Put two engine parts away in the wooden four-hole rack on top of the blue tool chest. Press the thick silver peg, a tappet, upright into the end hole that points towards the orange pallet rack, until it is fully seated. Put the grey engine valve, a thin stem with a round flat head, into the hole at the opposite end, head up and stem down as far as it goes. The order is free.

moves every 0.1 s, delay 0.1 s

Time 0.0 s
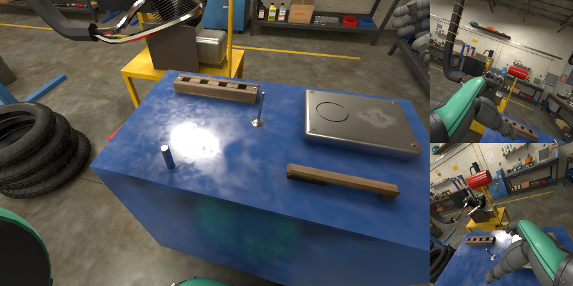C550 R567528327422556527536504593096t515488623i521606624m504606625r487607622l472604602e613568240 L424517325579536550536538415096t515512623i521394624m504394625r487393622l472396602e408591264

hold
Lm500502500
Li498500500m500519499r500511501l500502501
L500500500i496500500m500544485r500542494l502524507
Li495500500m502555462r502563467l506554496
Lm502540457r503550448l507560468
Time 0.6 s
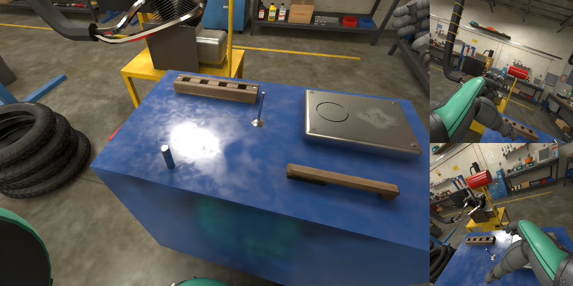C550 R568528327422556527536504593096t515488623i521606624m504606625r487607622l472604602e613568240 L424517325579536550536538415085t515512623i518395624m504429617r487424620l473412608e408591264

Li498500500m502517470l505538455
Ll501511465
Lm500501494l500500486
Li500501500m500500495r500499495l500499494
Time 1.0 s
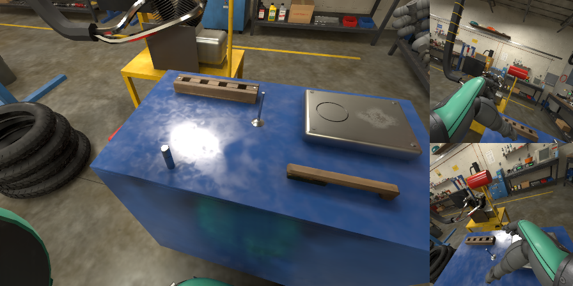C550 R568528327422556527536504593096t515488623i521606624m504606625r487607622l472604602e613568240 L424517325579536550536537415071t515512623i515395624m506457579r490461571l478462564e408591264

L503504500499502501500t500494501i500506501
L507511501498506503500t500489501i500511501
L512519502497510506500t500488501i500514501
L516524503496513508500t500487500i500514500
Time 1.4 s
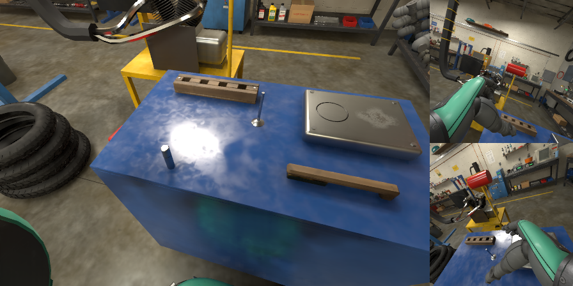C550 R568528327422556527536504593096t515488623i521606624m504606625r487607622l472604602e613568240 L426520325580539545531537412058t515504624i515404625m506457574r490460566l479461560e409592263

L519527504495515509500t500488500i500513500
L520529504494516510500t500487500i500513500
L520530504494516510500t500487500i500512500
L520530504494516510500t500489500i500505500
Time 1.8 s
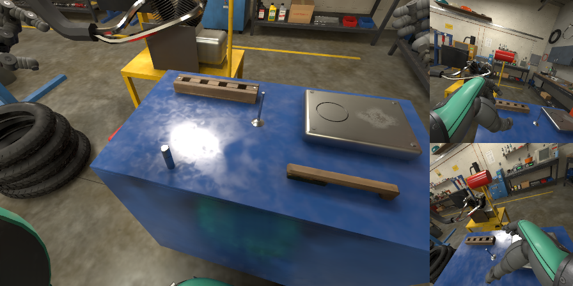C550 R568528327422556527536504593096t515488623i521606624m504606625r487607622l472604602e613568240 L434532326582552524506532406034t515489624i516421625m506457574r490460566l479461560e409593261

L520530504494516509500t500491500i500505500
L520530504494516509500t500499500i500505500
L521531504494516510500t501488497i501518496m500500498r500500498l501499498
L522531504495516510500t500498500i499501500m500499500r500501500l500499500
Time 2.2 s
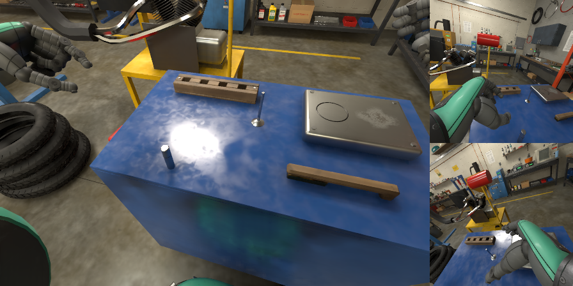C550 R568528327422556527536504593096t515488623i521606624m504606625r487607622l472604602e613568240 L442545327577564500481523405021t515480624i516429625m506457574r490460566l479461560e408592260

L523532503495516510500t500490498i500507498m500500499r500500499l500500499
L523533503494516509500t499504501i499492502m500500501r500500501l500500501
L524535502494515509500
L526537501495515509500m500500501
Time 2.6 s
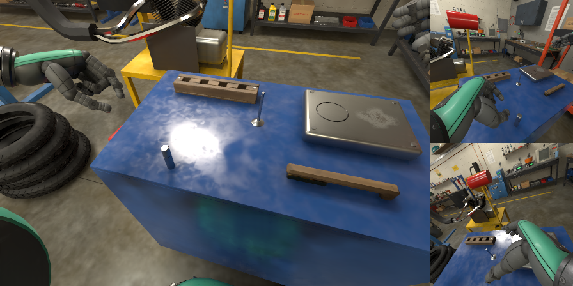C550 R568528327422556527536504593096t515488623i521606624m504606625r487607622l472604602e613568240 L451559327565573477456511411014t515474623i515433625m506457573r490460566l479461559e405590260

L526536499496512508500
L524533496498508505500
L519528494499505503500e508508492
L516522494499503502500
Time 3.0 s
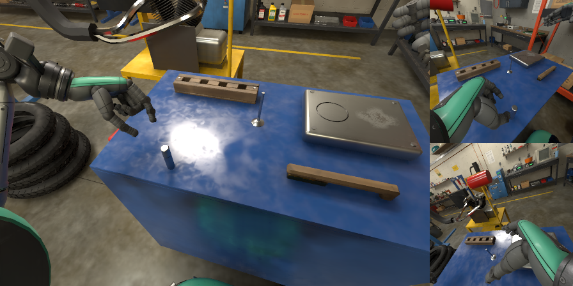C550 R569531325422556529537504593096t515488623i521606624m504606625r487607622l472604602e613572238 L463578327552577463441501420019t515477624i515429626m506457574r490460566l479461560e405593263

L510514496
hold
L501501500
hold
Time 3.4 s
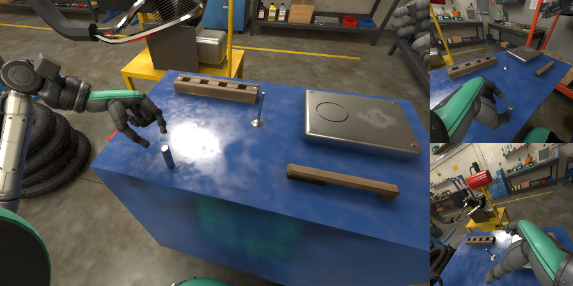C550 R568528327422556527536504593096t515488623i521606624m504606625r487607622l472604602e613568240 L465580324551577462441500420019t515478624i515429626m506457574r490460566l479461560e407592258

hold
L502504498
L505510496
L508516493
L509518492
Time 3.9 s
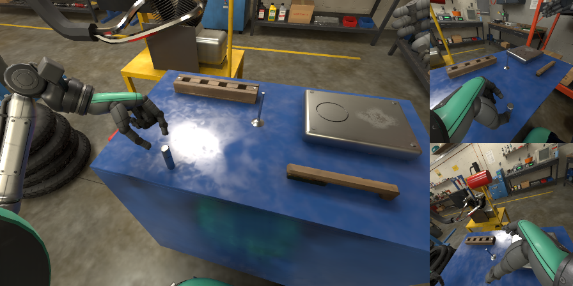C550 R568528327422556527536504593096t515488623i521606624m504606625r487607622l472604602e613568240 L466581324551577462441500419019t515478624i515429626m506457574r490460566l479461560e408593257

L508516493
L506512495
L504507497
hold
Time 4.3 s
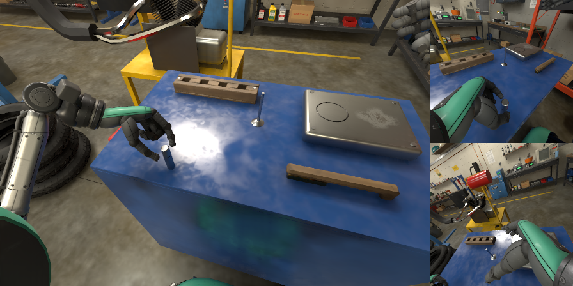C550 R568528327422556527536504593096t515488623i521606624m504606625r487607622l472604602e613568240 L469588321551577462441500419019t515478624i515429626m506457574r490460566l479461560e409595252

hold
L500500500i500501500
Lt500495500i500506500
hold
Li500506500
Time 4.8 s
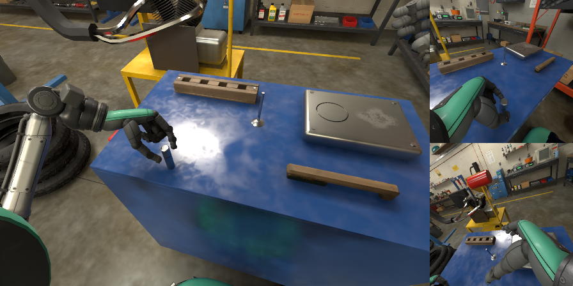C550 R568528327422556527536504593096t515488623i521606624m504606625r487607622l472604602e613568240 L469589321551577462441500419016t515475624i515432626m506457574r490460566l479461560e410595251

Lt500496500i500506500
Li500506500
Lt500497500i500506500
Lt500496500i501507500
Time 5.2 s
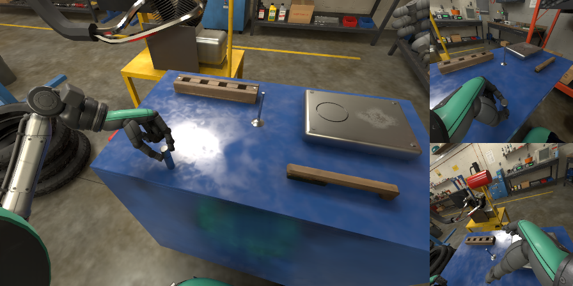C550 R568528327422556527536504593096t515488623i521606624m504606625r487607622l472604602e613568240 L469589321551577462441500419008t515471624i515439626m506457574r490460566l479461560e410595251

Lt501497499i501505498
Lt501490497i502510496m500500498r500500498l500500498
Lt502484495i503515494m500500497r500500497
Lt502482495i503516494m500500497r500500497l501500497
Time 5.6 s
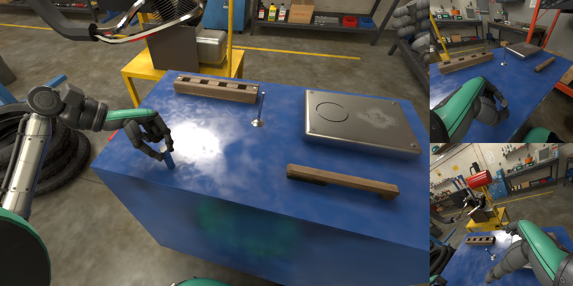C550 R568528327422556527536504593096t515488623i521606624m504606625r487607622l472604602e613568240 L469589321551577462441500419006t515470624i516442625m506456573r490460565l479461559e410595251

Lm500500497r500500497
Li502516494m500500497r500500497l501499498
Lm500500497r500500497l500500498
Lm500500497r500500497l500500498
L502494502500499500500
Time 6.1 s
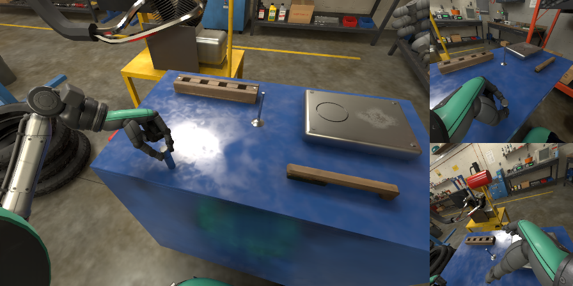C550 R568528327422556527536504593096t515488623i521606624m504606625r487607622l472604602e613568240 L469589321551577462441500419005t515469624i517441625m506456568r490460561l479460555e410595251

L504485505500497500500m500500497r500499497l500499498
L508475511500495500500
L512467517500492500500m500500497l500499498
L517468525500487500500m500499498r499499499l500499498
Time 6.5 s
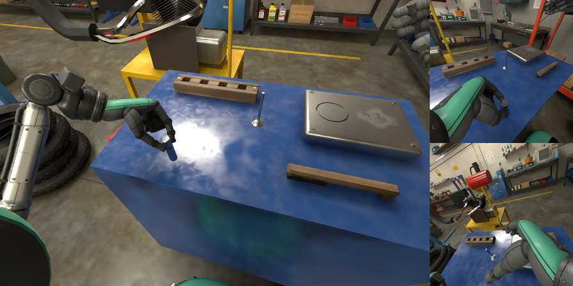C550 R568528327422556527536504593096t515488623i521606624m504606625r487607622l472604602e613568240 L472582324553577465445500417005t515469624i517441625m506456565r491459558l479459553e409594255

L522476532500483500500e508495531
L525485536500481500500e513497529
L527491537500481499500m500500499r500499499
L527494537501480499500
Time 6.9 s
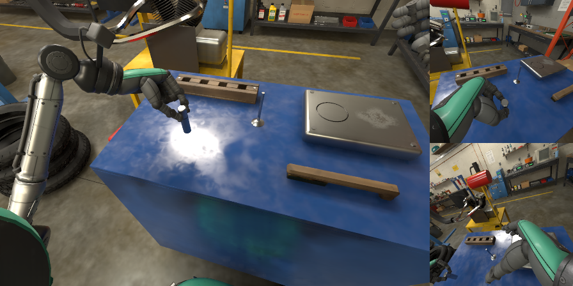C550 R568528327422556527536504593096t515488623i521606624m504606625r487607622l472604602e613568240 L481573338559577478465499406006t515469624i517441626m506455563r490458557l478459551e412592269

L526497537501480500500
L526498537500480500500
L527499537500480500500
L528500537501480500500
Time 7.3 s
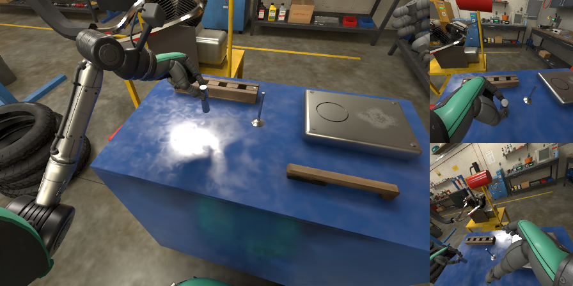C550 R568528327422556527536504593096t515488623i521606624m504606625r487607622l472604602e613568240 L492571354563577494492499400006t515469624i517441626m506455563r490458556l478458551e418590279

L528500537501480500500
L528500537500480499500
L528500537500480500500
L527502536501481500500
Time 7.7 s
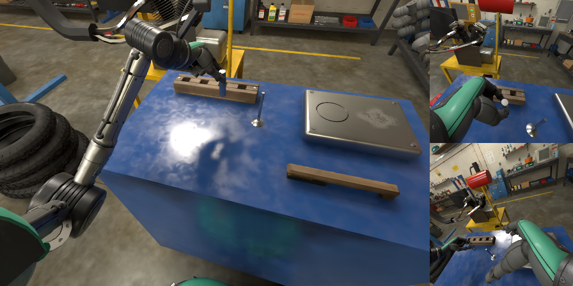C550 R568528327422556527536504593096t515488623i521606624m504606625r487607622l472604602e613568240 L503571370563577511519499402006t515469624i517441626m506455563r490458556l478458551e431588289

L526502534501482500500t503483495r500499500
L523504530500484500500
L520505526500487500500
L516506521500491500500
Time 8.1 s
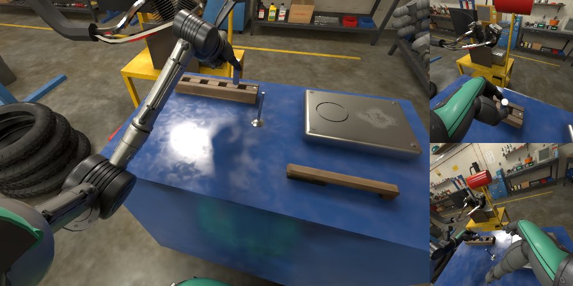C550 R568528327422556527536504593096t515488623i521606624m504606625r487607622l472604602e613568240 L512572384558577526541499409005t516469624i517441626m506455563r490457556l478458551e445584296

L513507516501493500500e509489509
L508505510e500491508
L503503504
hold
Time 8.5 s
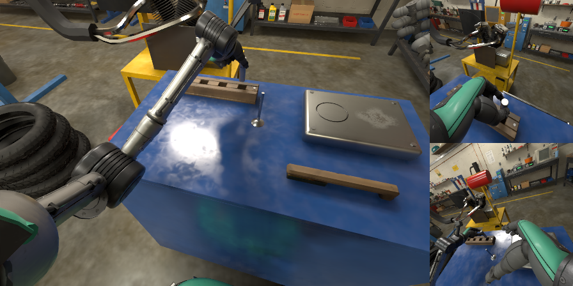C550 R568528327422556527536504593096t515488623i521606624m504606625r487607622l472604602e613568240 L516574390556577531549500413005t516469624i517441626m506455563r490457556l478458551e449580300

hold
hold
L500501500
L500503500
L500505499
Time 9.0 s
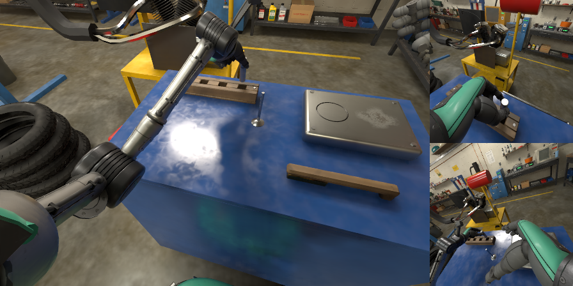C550 R568528327422556527536504593096t515488623i521606624m504606625r487607622l472604602e613568240 L517575390556577531548500413005t516469624i517441626m506455563r490457556l478458551e449580300

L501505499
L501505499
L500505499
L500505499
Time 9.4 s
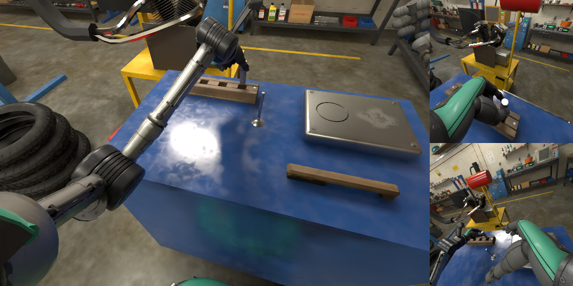C550 R568528327422556527536504593096t515488623i521606624m504606625r487607622l472604602e613568240 L517577390556577531548500412005t516469624i517441626m506455563r490457556l478458551e449580299

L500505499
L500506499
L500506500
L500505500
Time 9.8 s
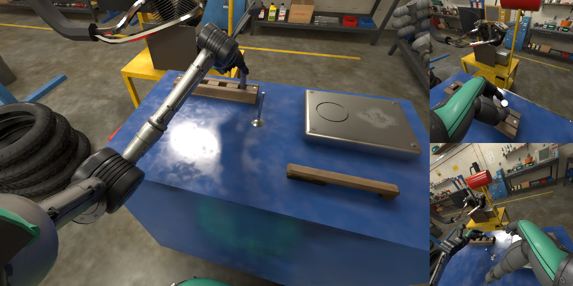C550 R568528327422556527536504593096t515488623i521606624m504606625r487607622l472604602e613568240 L517580390556577531548500413000t517464623i518447624m506455562r490457556l478458551e449582298

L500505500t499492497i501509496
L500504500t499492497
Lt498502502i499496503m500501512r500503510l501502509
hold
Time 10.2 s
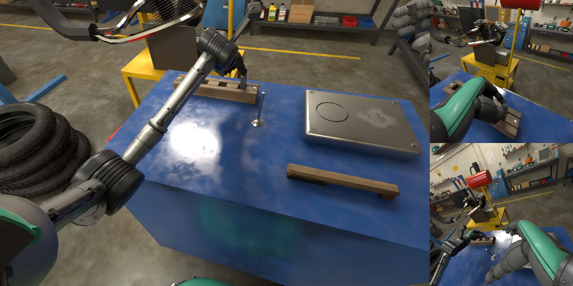C550 R568528327422556527536504593096t515488623i521606624m504606625r487607622l472604602e613568240 L517581390556577531548500412000t517460622i517450623m506456563r490457557l478459551e449582298

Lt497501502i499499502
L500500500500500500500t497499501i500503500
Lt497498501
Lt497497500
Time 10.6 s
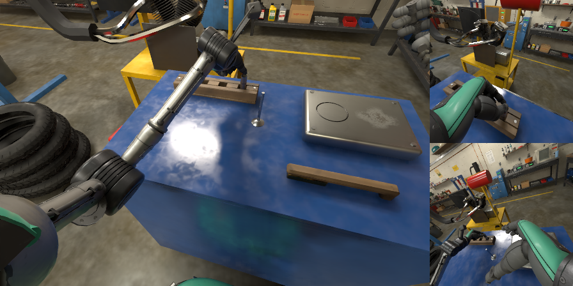C550 R568528327422556527536504593096t515488623i521606624m504606625r487607622l472604602e613568240 L517581390556577531548500412000t517460624i516447626m506456574r490460566l479461560e449582298

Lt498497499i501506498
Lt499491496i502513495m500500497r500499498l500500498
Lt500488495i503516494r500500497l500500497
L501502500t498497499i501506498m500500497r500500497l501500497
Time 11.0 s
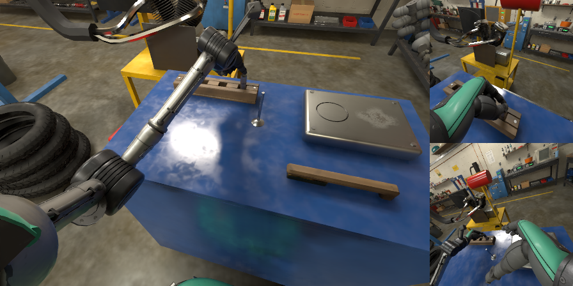C550 R568528327422556527536504593096t515488623i521606624m504606625r487607622l472604602e613568240 L517581390556577531548500413000t517459624i517449625m506456573r490459565l479460559e449582298

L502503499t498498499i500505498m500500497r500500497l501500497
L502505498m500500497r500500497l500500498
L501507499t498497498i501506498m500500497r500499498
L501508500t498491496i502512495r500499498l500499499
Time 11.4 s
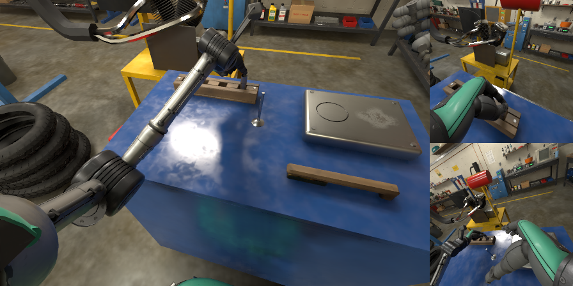C550 R568528327422556527536504593096t515488623i521606624m504606625r487607622l472604602e613568240 L518581390556576532548501413000t518458623i516447626m506456569r490460561l479460555e449582297

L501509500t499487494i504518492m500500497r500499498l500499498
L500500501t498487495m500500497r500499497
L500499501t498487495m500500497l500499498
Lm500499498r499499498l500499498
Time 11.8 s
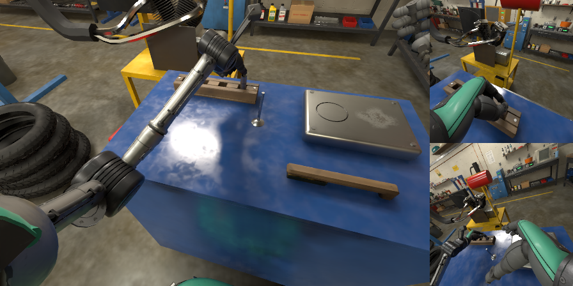C549 R568528327422556527536504593096t515488623i521606624m504606625r487607622l472604602e613568241 L517581390556577531548500413000t518458623i517449625m506456565r490458558l479459553e449583297

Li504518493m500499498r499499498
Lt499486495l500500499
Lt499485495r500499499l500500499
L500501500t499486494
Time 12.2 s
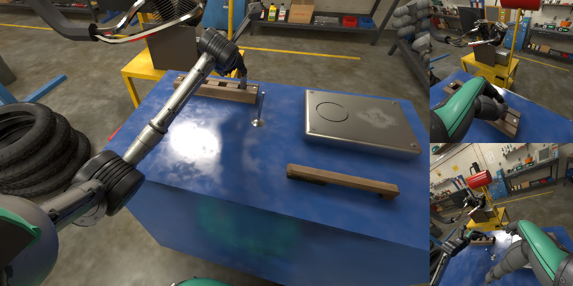C550 R568528327422556527536504593096t515488623i521606624m504606625r487607622l472604602e613568240 L517581390556577531548500413000t518458623i516449626m506455563r490457556l478458551e449582297

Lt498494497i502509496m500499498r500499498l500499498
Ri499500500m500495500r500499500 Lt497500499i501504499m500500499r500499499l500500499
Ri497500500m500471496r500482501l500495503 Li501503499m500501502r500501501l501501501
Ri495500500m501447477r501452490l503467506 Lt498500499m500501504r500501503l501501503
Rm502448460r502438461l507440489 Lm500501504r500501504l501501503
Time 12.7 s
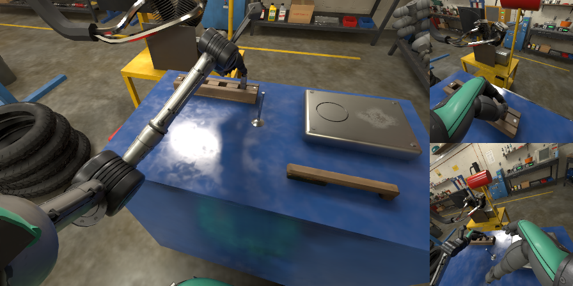C550 R568528327422556527536504593096t515488623i520606624m504596625r487601622l472603603e613568240 L517581390556577531548500413000t518459623i517448626m506455563r490457556l478458550e449582297

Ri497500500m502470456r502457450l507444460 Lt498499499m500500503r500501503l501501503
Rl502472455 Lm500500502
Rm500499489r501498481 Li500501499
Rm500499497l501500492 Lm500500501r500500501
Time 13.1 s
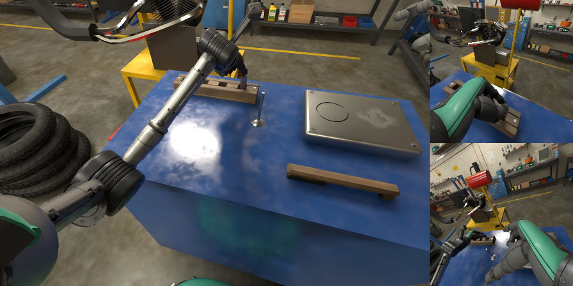C550 R568528327422556527536504593072t515488623i515605624m506544578r490540575l478538571e613568240 L517581390556577531548500413000t518461623i517450625m506456567r490458560l479460554e449582297

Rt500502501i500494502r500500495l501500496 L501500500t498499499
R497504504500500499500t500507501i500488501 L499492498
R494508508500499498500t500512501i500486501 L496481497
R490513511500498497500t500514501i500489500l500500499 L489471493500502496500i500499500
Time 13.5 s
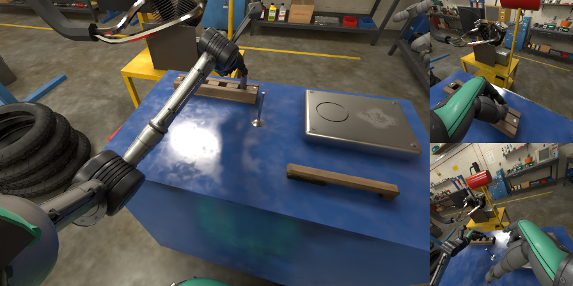C550 R567528327422556527536504593066t515490624i515598626m506543575r490540566l479539561e613568240 L517580389556577531548500412000t517462623i517451625m506456568r490458561l479460555e449582297

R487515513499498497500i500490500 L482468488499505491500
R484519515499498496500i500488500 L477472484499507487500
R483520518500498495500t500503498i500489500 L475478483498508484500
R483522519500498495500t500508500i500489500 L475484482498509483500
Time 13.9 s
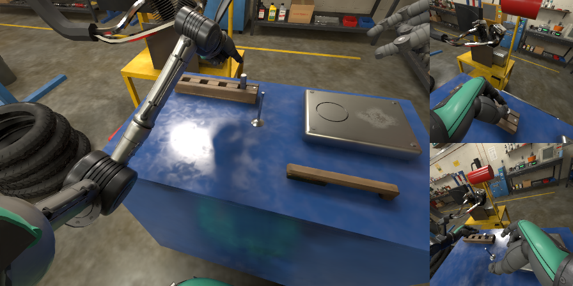C550 R564538331424560526535503594044t515504625i515583626m506543575r490540566l479539560e611572241 L514571385566570526541495409000t517463623i517451625m506456568r490458561l479460555e445586298

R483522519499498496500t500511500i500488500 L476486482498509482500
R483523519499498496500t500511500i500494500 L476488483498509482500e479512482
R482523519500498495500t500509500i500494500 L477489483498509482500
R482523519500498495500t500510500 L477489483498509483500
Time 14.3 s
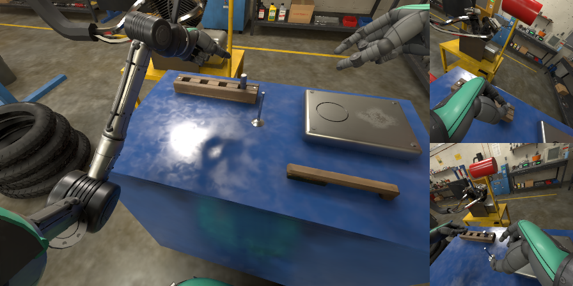C550 R555544340427565521530502595027t515515625i515570626m506543574r490540566l479539560e608571248 L503562377584552517529483406000t517463623i517451625m506456568r490458561l479460555e436588290

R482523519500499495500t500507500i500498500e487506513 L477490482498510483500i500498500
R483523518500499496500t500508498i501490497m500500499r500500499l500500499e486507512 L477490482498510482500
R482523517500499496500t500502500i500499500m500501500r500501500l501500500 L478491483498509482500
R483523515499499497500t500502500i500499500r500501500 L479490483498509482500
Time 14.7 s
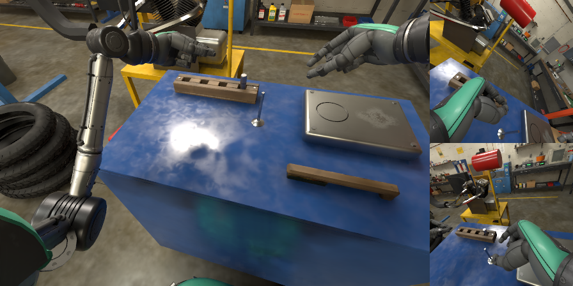C550 R548554348431570519527500596014t515525624i516565625m506543574r490540566l479539560e603573253 L494557369595530504512476404000t517463623i517451625m506456568r490458561l479460555e431593282

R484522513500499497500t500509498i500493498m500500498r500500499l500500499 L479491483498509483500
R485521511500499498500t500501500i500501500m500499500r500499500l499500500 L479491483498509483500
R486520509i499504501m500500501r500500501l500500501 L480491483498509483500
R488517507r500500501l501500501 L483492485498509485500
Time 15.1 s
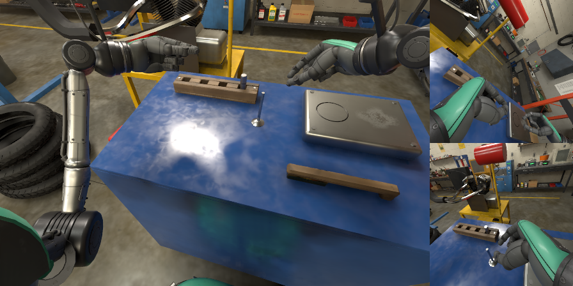C550 R541564354434573517525500597006t515531623i516560624m506543573r490540565l478539559e599575256 L485552362599506492494472404000t517463623i517451625m506456568r490458561l479460555e431597276

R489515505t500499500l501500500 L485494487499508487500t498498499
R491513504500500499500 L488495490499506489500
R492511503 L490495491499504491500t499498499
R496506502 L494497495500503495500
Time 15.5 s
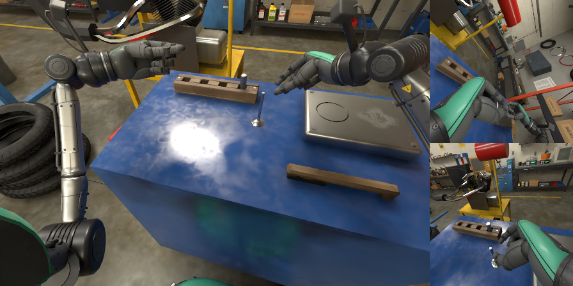C550 R537570356434573517525500597012t515527624i515566626m506544575r490540566l479539560e596577257 L479548356597486482479473406000t516463623i517451625m506456568r490458561l479460555e433599272

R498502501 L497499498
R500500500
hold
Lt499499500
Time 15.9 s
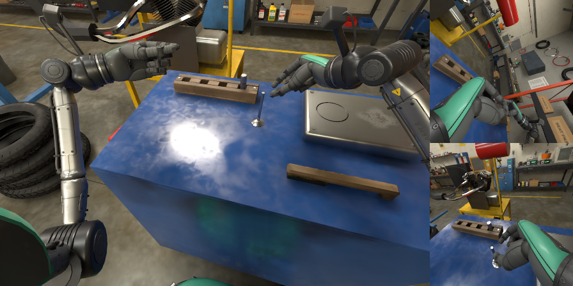C550 R536572357434573517525500597012t515527624i515566626m506544575r490540566l479539560e595577257 L477547354596482479475474407000t517463623i517451625m506456568r490458561l479460555e434599272

Lt499502500i499491502m500501503
Lt499514503i499475504m499500520r500504509l501502504
Lt499534503i501455502m498483544r499496539l502504523
Lt500543500i503450497m498450551r496462559l499486546
Lt500533498i504466496m499440535r496432547l492451547
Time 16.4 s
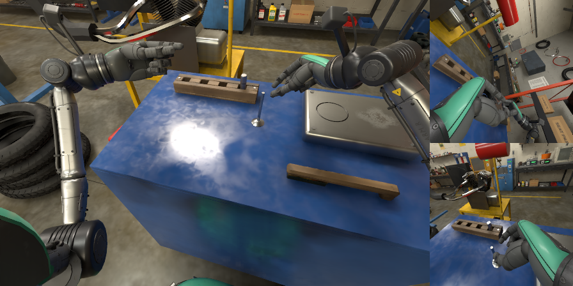C550 R536572357434573517525500597012t515527624i515566626m506544575r490540566l479539560e595577257 L477547354596482479475474407020t515478626i517430629m505456591r489463575l480464562e434599272

Lm500456511r498441520l491434522
Lt500509498i502491497m500482500l494453501
Lt500504499m500494499r501490498l500481495
Li500498499m500497500l501495498
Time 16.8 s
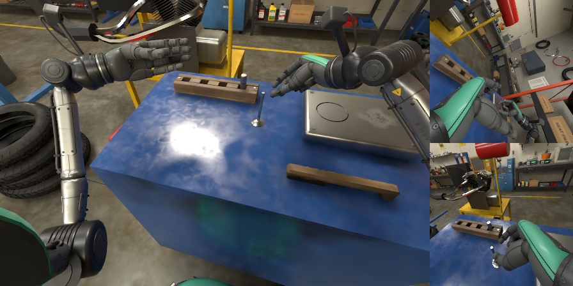C550 R536572357434573517525500597012t515527624i515566626m506544575r490540566l479539560e595577257 L477547354596482479475474407096t515511623i521396625m504397626r487397623l471403606e434599272

Ll500496498
hold
R499501500 Lt500499500
R497508501
R495516502e493508497
